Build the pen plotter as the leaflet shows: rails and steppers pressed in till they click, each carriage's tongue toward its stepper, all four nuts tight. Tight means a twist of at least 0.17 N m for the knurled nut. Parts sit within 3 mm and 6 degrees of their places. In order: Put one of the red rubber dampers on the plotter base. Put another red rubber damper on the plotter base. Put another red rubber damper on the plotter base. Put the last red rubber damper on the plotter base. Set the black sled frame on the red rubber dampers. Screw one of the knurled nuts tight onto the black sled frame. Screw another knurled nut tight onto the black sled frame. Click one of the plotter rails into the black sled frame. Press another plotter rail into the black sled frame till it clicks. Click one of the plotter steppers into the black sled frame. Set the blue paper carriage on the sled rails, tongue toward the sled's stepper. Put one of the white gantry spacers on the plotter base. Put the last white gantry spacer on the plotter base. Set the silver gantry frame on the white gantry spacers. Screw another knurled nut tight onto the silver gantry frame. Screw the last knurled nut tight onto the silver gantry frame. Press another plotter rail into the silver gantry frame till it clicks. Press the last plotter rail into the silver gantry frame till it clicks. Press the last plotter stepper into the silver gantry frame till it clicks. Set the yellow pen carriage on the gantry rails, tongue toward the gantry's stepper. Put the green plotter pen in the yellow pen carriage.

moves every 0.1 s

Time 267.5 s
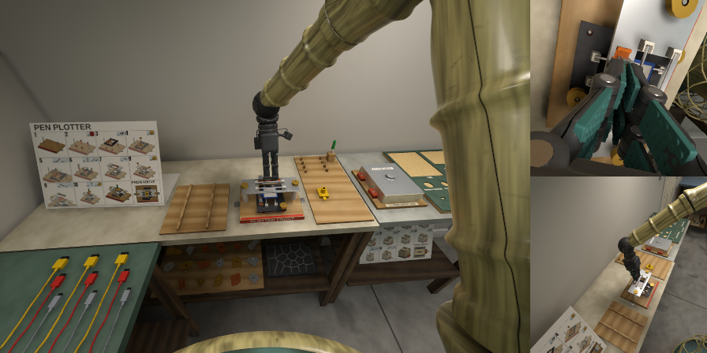C539 R506611391507596471506471405002e550484324 E497539

hold
hold
R500502499
R500504499
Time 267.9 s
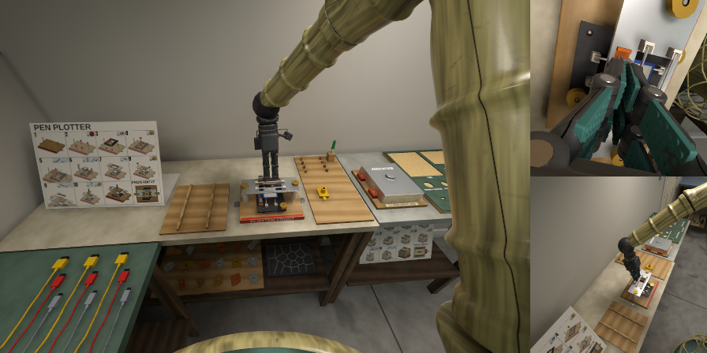C539 R506611391507596471506471405002e550484324 E497539

R500505500
R500506500
R500506500
hold
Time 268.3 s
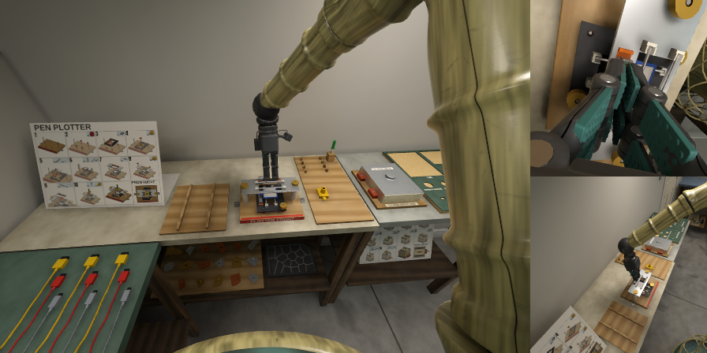C539 R506612391507596471506471405002e550484325 E497539

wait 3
R500502500
R500499500
Re504500500
hold
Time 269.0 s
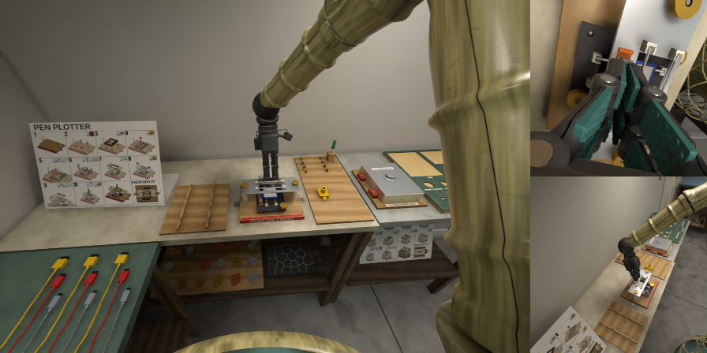C539 R506612391507596471506471405002e551484324 E497539

hold
hold
hold
hold
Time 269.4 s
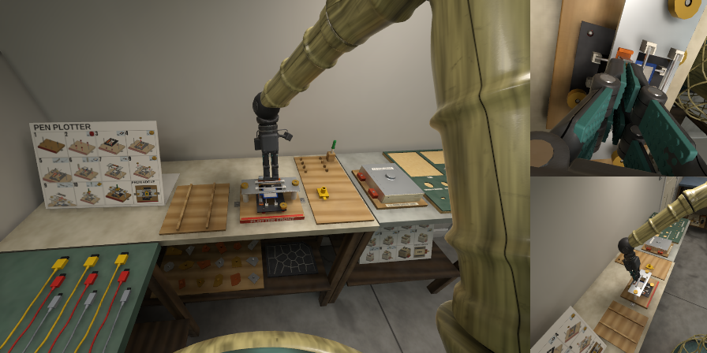C539 R506612391507596471506471405002e551484325 E497539

R500501499
hold
R499501500
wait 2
R500501500500500500514
R500501500500500500506
hold
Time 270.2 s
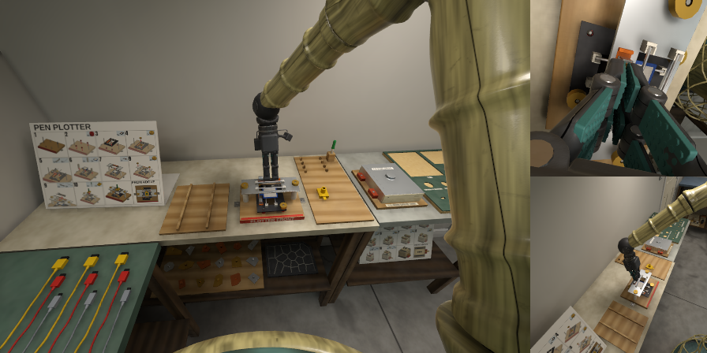C539 R506612391507595471506471405002e551484325 E497539

hold
hold
hold
hold
hold
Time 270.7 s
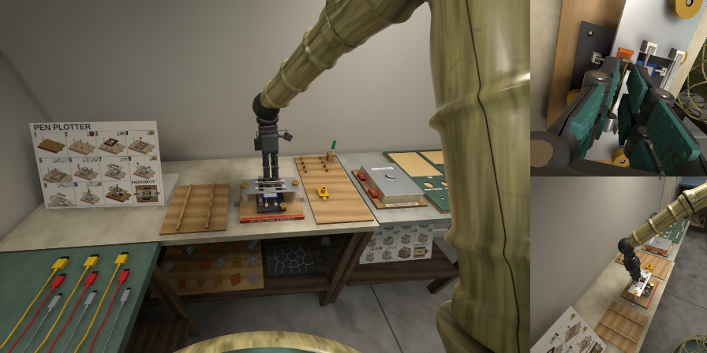C539 R506612391507596471506471405012e551484325 E497539

R500500500
hold
hold
R500500500500500500488
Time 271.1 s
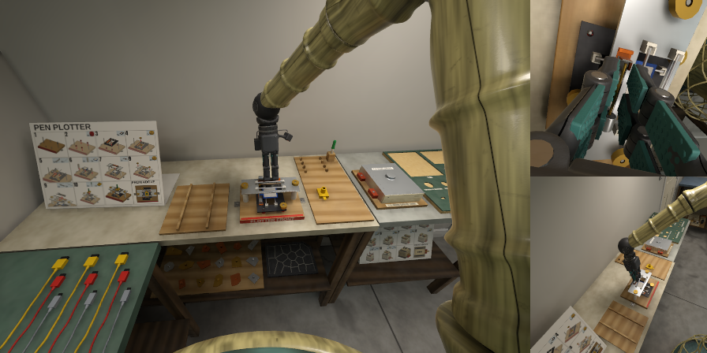C539 R506612391507596471506471405012e551484325 E497539

hold
hold
hold
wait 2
R500497500
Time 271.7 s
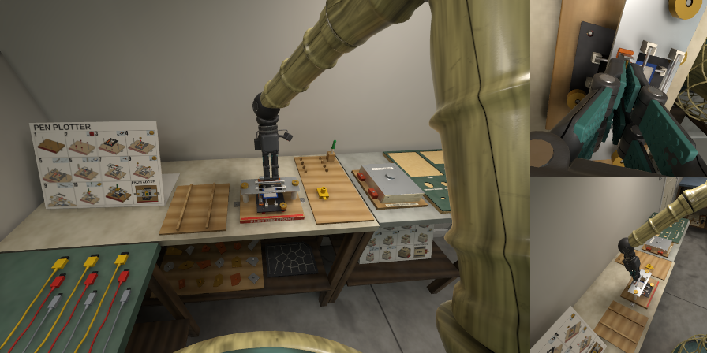C539 R506612391507595471506471405002e551484325 E497539

R500495500
hold
hold
hold
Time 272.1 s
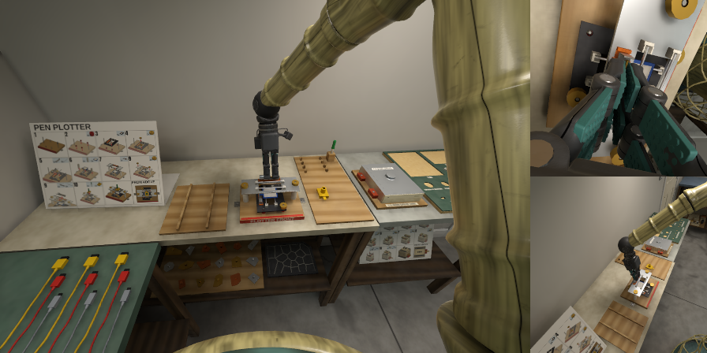C539 R506611391507596471506471405002e551484324 E497539

R499499500501499497500
R498499500501498495500
R497499499
hold
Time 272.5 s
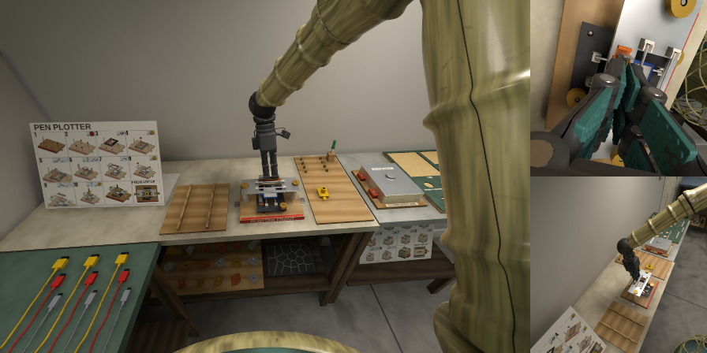C539 R506610391511595472507471404002e547483324 E497539

hold
hold
hold
R499502500
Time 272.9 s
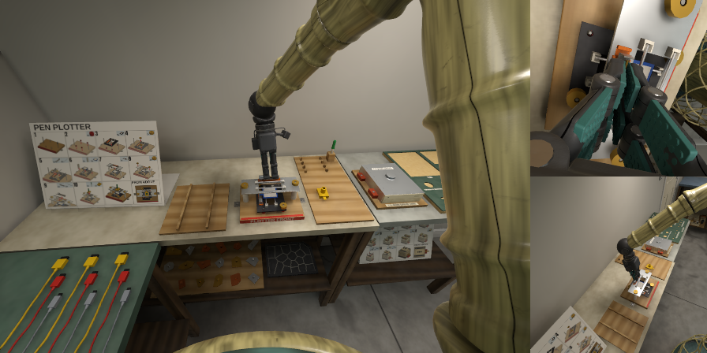C539 R506610391511595472507471404002e547483323 E497539

R500504500
R500506500
R500505500
R500505500
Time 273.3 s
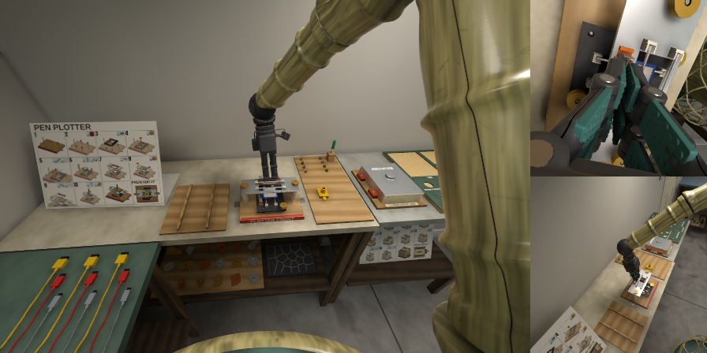C539 R506612391511595472507471404002e547484324 E497539

hold
hold
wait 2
R500500499
R500496499
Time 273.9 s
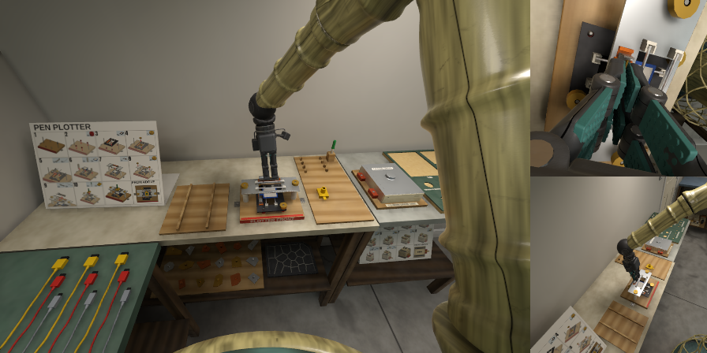C539 R506611391511595472507471405002e547484324 E497539

R500496499
hold
R500499500
hold
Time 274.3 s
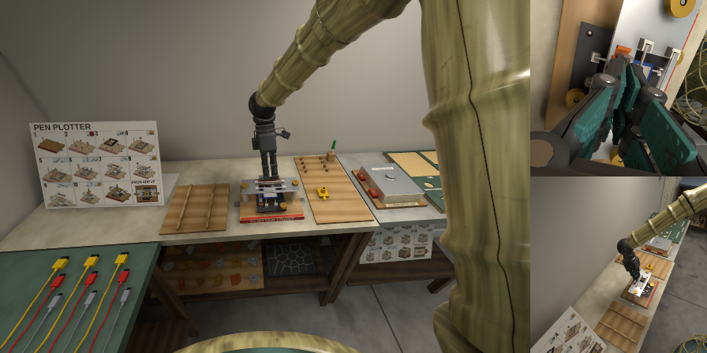C539 R506611390511595472507471404002e547483323 E497539

hold
R500500499
R501501500
R501503500
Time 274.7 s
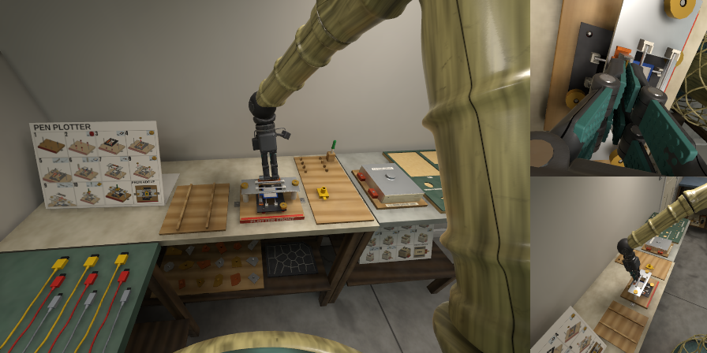C539 R506611391511595472507471404002e547483323 E497539

R500504500
R499505499
R499504500
hold
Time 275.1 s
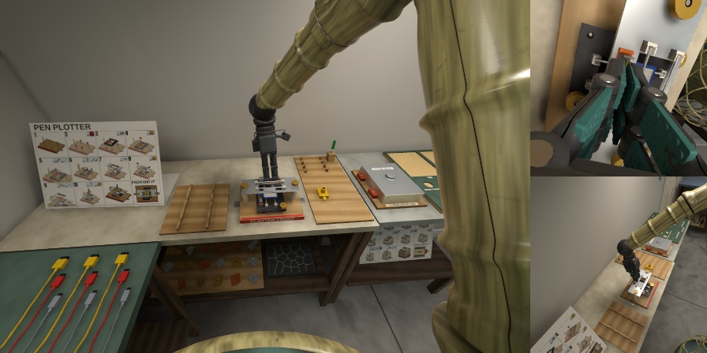C539 R506612391511595472507471405002e546484324 E497539

R500502499
hold
hold
hold
R500500499
R500499499
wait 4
R499500499
hold
hold
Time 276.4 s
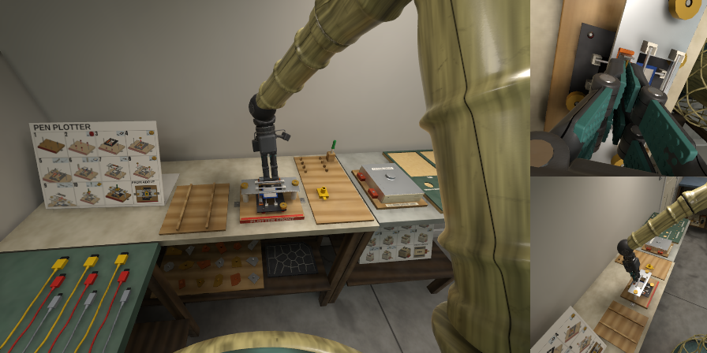C539 R506612390511595472507471404002e546484324 E497539

hold
R500499499
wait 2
R500499499500500500514
Re503501501
hold
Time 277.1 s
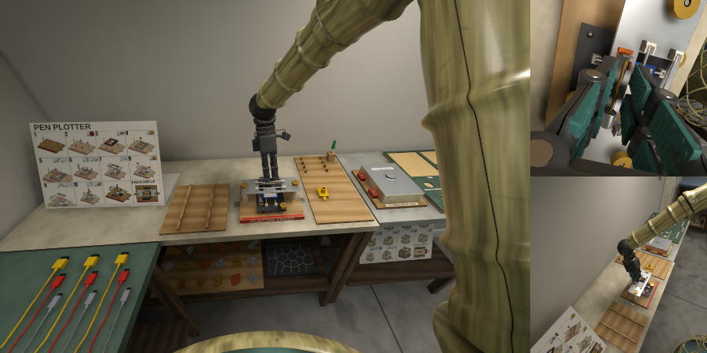C539 R506612391511595472507472404020e547484324 E497539

R500501500500500500491
hold
hold
hold
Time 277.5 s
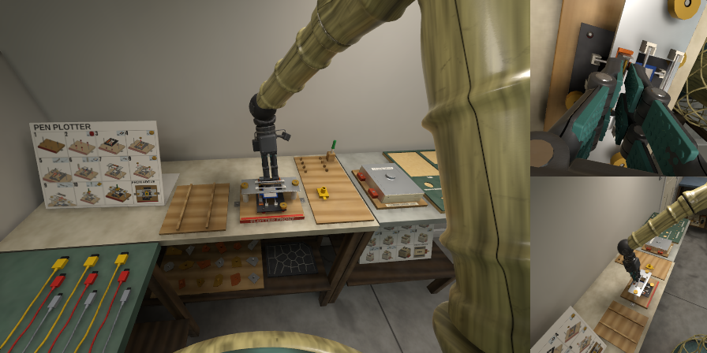C539 R506612390511595472507471404007e547484324 E497539

hold
hold
R499494501
R498489503
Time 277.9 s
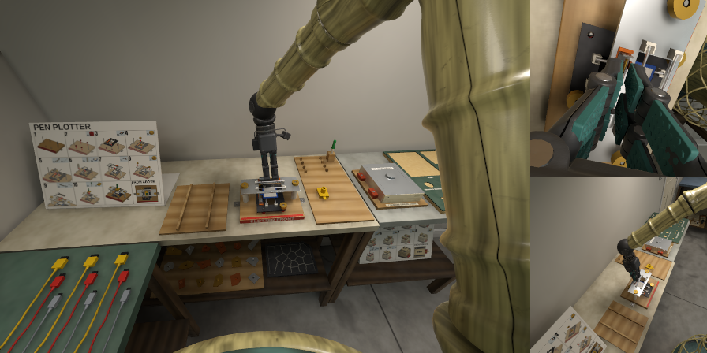C539 R506611391511595472507472404007e547484324 E497539

R498486504
R498486504
R499491503
hold
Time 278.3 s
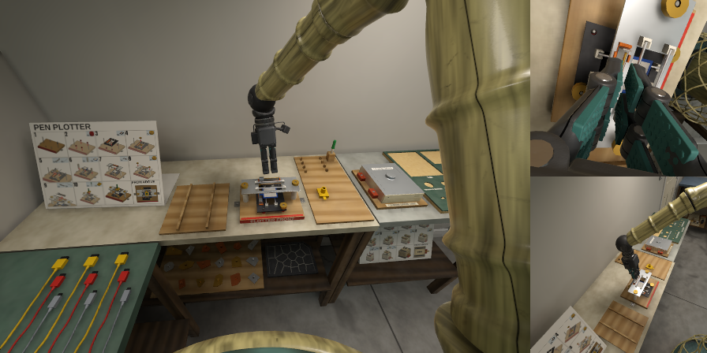C539 R505606392511595472507472404007e547482322 E497539

R500500500
hold
R500499500500500500524
R501494500501499500500
R505489499502499501500
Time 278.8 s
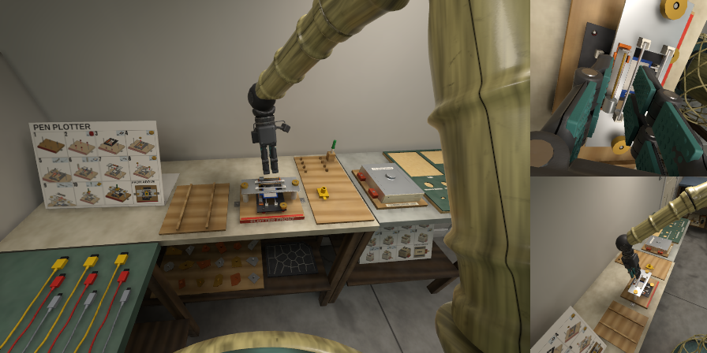C539 R506605392511596473508472404031e547482321 E497539

R521490498504498502500e522489488
R538495498506498503500e535487486
R551503498507498504500e541488485
R556509498507497504500e542491486
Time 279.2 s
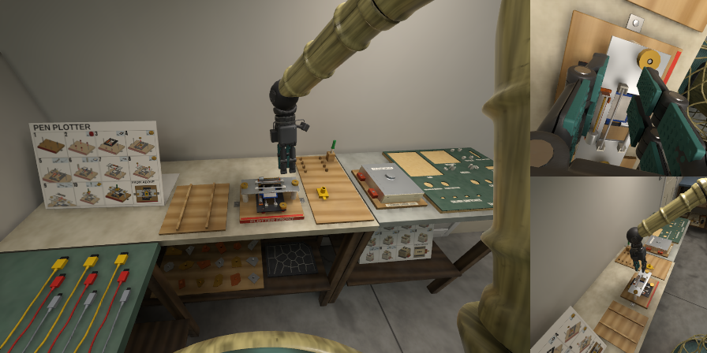C539 R523604391507598482512482402031e560477316 E497539

R553512498507497503500e541493487
R549512498508497503500e538495487
R549514497508497503500e537498488
R548516497507498503500e535501490
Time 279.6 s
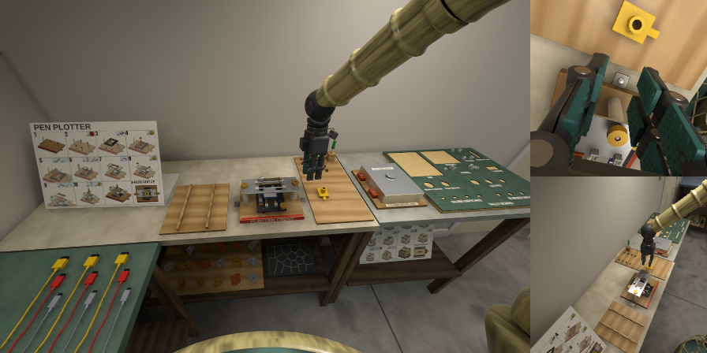C539 R543609391503600492516492402031e578475310 E497539

R540518498506498502500e529503494
R530518499505498501500
R517515499503499501500
R508511500502500500500
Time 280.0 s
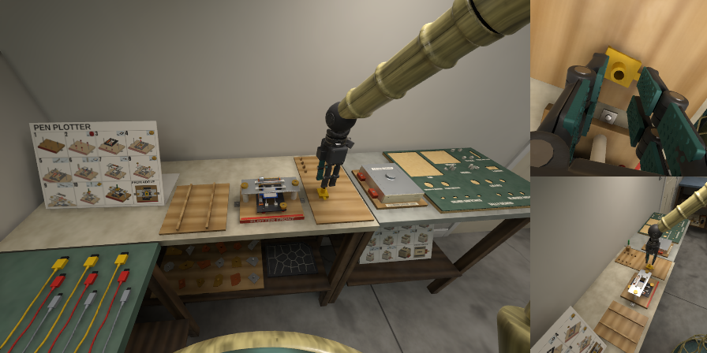C539 R557617390500600500519500402031e588477309 E497539

R502506500
hold
hold
hold
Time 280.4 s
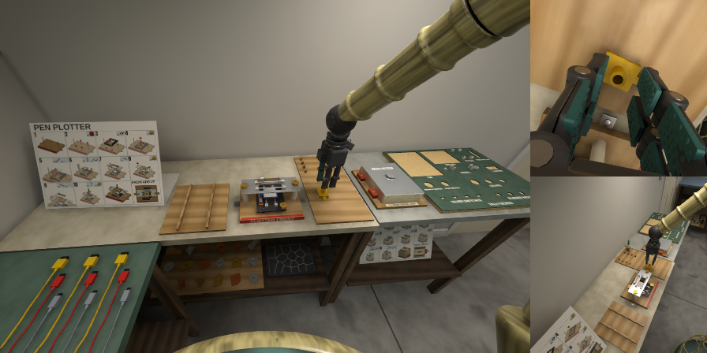C539 R557618390500600500519500402031e587477309 E497539

R499505500
R499511500
R499516500
R499517499
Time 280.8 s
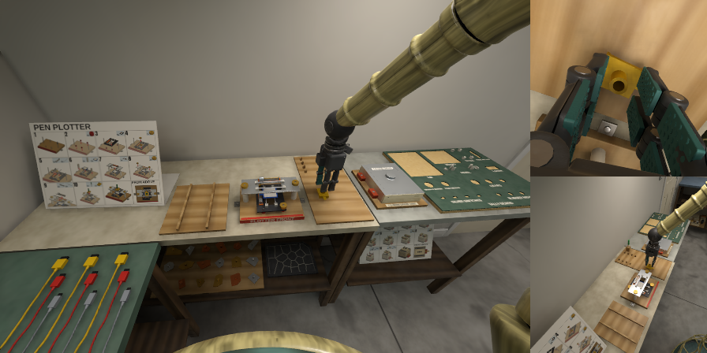C539 R557623390501600500519500402031e586478312 E497539

R499514499e502507508
R499509500e504506506
R500505500e501503503
Re499500501
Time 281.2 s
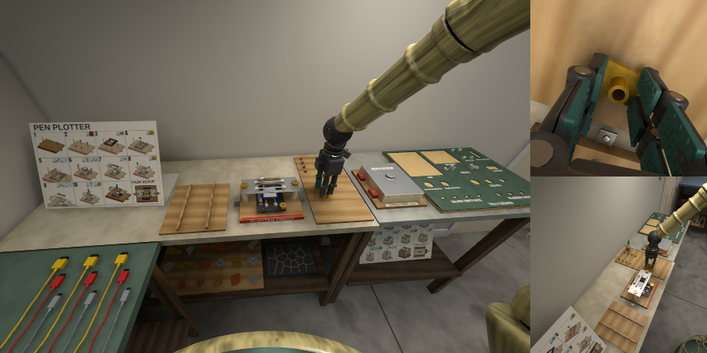C539 R557627390500600500519500402031e586480315 E497539

hold
hold
R500500500500500501470
hold
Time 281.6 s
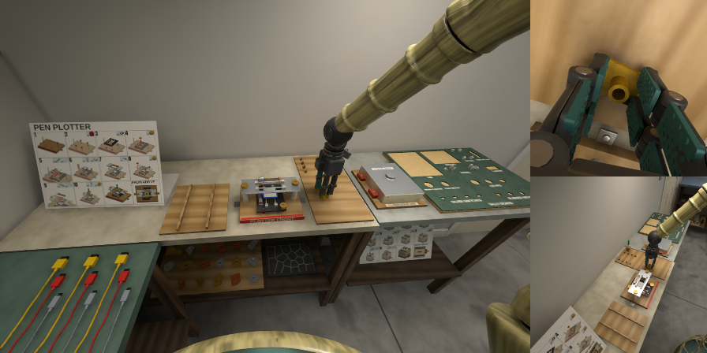C539 R557627390500600500519500402023e587481315 E497539

R500500500500500500500
hold
hold
hold
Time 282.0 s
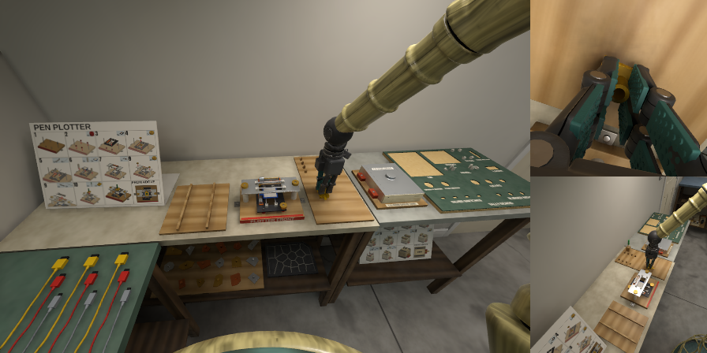C539 R557627390500600500519500402013e587481315 E497539

R500495500500495500500
R499489500500489500500
R497476499500479500500
R494465499500469500500
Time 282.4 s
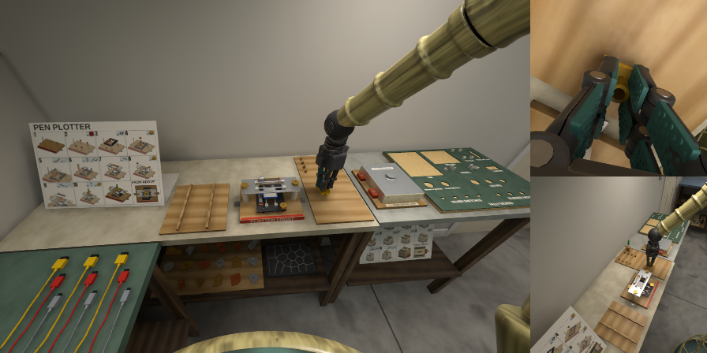C539 R556620390500600501541501409013e591480312 E497539

R489462498500460500500e532500483
R485468497500455500500e534507489
R481475497500452500500e531511495
R478480496499451500500e525514501
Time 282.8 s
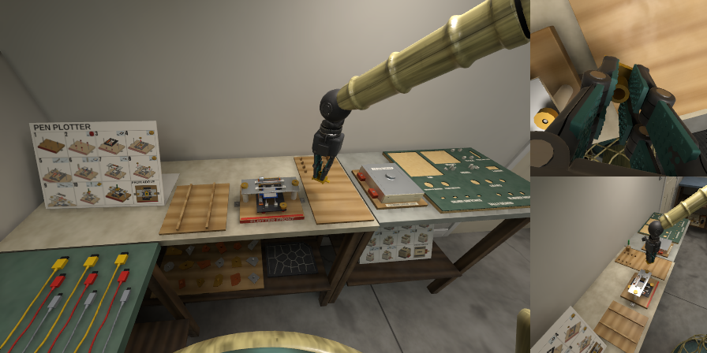C539 R549607388500600501589500455013e604481306 E497539

R475485495499451500500e520515506
R472489495500452500500e516516510
R470492495500453500500e511516513
R469495494500452500500e508517515
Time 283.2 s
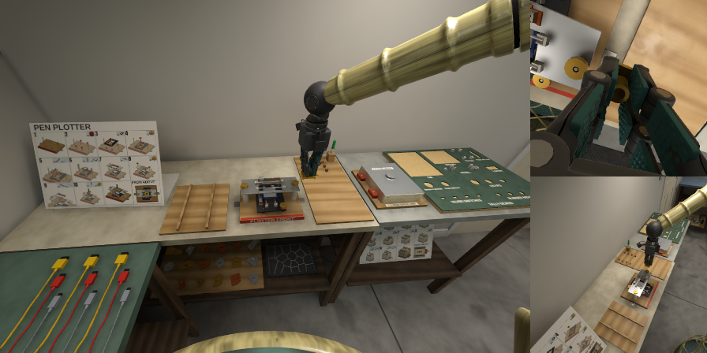C539 R537602386501600501596499526013e611488310 E497539

R475498495499453501500e509518515
R480499496499454501500e509519514
R472500495500455501500e501517517
R460501493500455500500e490515522
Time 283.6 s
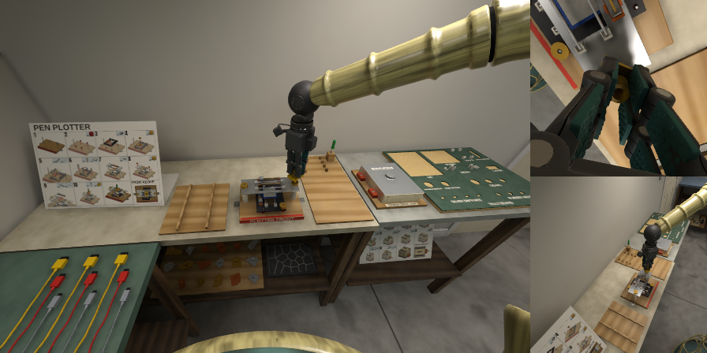C539 R525602384500600500557500582013e613495316 E497539

R455502492500454500500e485514524
R458503492500455500500e486515523
R468504494500461501500e489515520
R476506496500467501500e492514516
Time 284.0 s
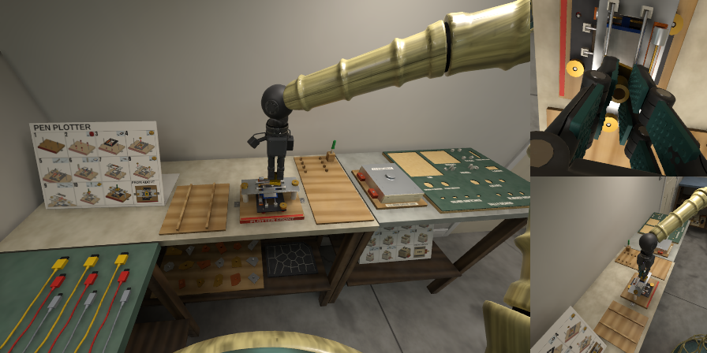C539 R509604381501600500498500600013e606501326 E497539

R485506498500478501500e496511511
R492505498500487501500
R497502499500494501500
hold
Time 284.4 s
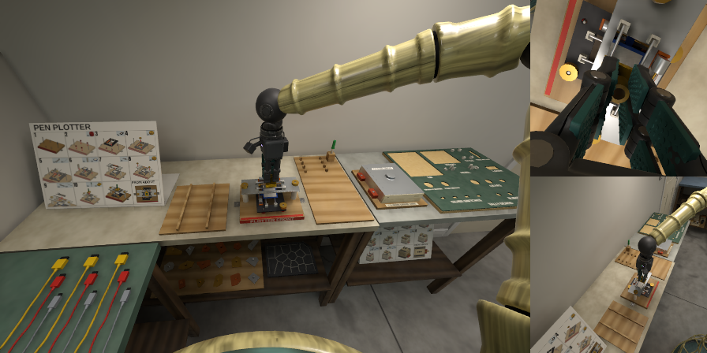C539 R505605381500600500480500598013e605505330 E497539

hold
R500502500500499499500
R500503500
R499505500
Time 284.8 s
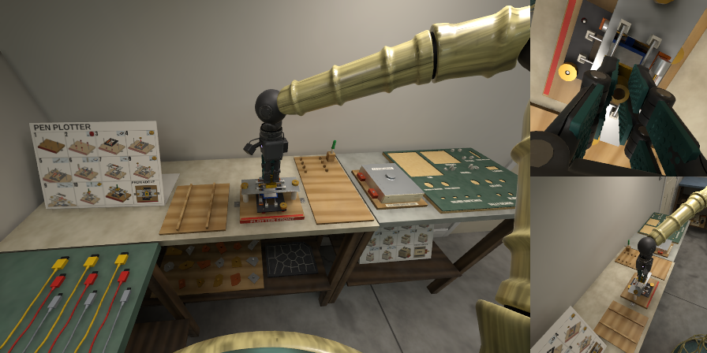C539 R505606381500600500479500598013e605505330 E497539

R499507500
hold
hold
R500501500
hold
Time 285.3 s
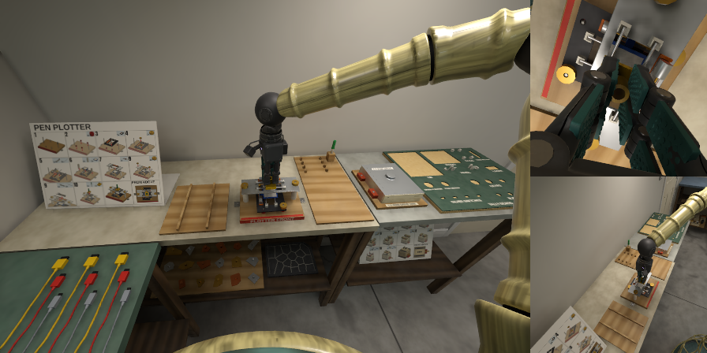C539 R505608381500600500479500598013e605505331 E497539

R500501500500500500514
R500501500500500500513
hold
hold
